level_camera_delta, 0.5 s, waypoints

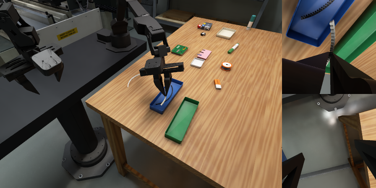R -288 314 365, -2 100 5, 58 -3 81, 66. L 81 407 418, 18 89 -42, 93 -29 -21, 3. Camera 493, -1 70 71, 100 2 0

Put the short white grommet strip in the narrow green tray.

R500500500500500500500 L582515486501527489497
